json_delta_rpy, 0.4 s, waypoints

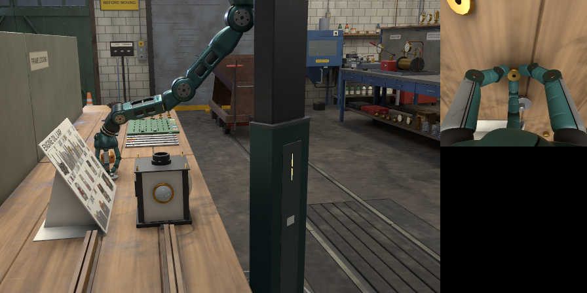R 441 392 16, 0 0 -100, -91 -42 0, 19, tips 0 -17 153, 16 9 153, -16 9 152. Base. Camera -1067 1308 517, 67 -70 -23, -72 -69 -1

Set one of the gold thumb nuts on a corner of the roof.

{"arm": {"position": {"x": -4.4, "y": 2.0, "z": 6.9}, "rotation": {"roll": 0.0, "pitch": 0.0, "yaw": 0.8}, "grip": 0.03, "thumb": {"thumb_x": 0.0, "thumb_y": 12.8, "thumb_z": -6.5}, "index": {"index_x": -16.0, "index_y": -9.2, "index_z": -8.2}, "middle": {"middle_x": 13.7, "middle_y": -7.8, "middle_z": -8.0}}}
